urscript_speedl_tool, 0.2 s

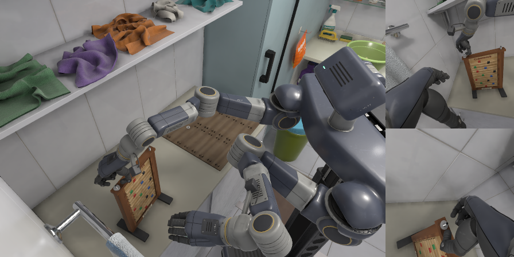R -253 717 460, 0 100 0, -98 0 -20, 18, tips 17 24 106, 17 70 108, 6 44 74, -10 41 66, -21 40 59. L 8 653 296, -18 92 34, 97 23 -9, 96, tips 15 12 123, 21 -106 124, 4 -106 125, -13 -107 122, -28 -104 102. Base. Camera 1852, 0 70 71, 100 0 0

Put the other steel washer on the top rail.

speedl(in_tool([-0.107, -0.090, -0.042, 0.02, -0.05, 0.13]), a=5) # right
rq_move(209) # right
set_thumb([0.000, 0.000, 0.000]) # right
set_index([0.000, 0.000, 0.000]) # right
set_middle([0.000, 0.000, 0.000]) # right
set_ring([0.000, 0.000, 0.000]) # right
set_little([0.000, 0.000, 0.000]) # right
speedl(in_tool([-0.003, 0.001, -0.001, 0.00, 0.00, 0.00]), a=5) # left
rq_move(0) # left
set_thumb([0.000, 0.000, 0.000]) # left
set_index([0.000, 0.000, 0.000]) # left
set_middle([0.000, 0.000, 0.000]) # left
set_ring([0.000, 0.000, 0.000]) # left
set_little([0.000, 0.000, 0.000]) # left
set_base([0.000, 0.000, 0.00])
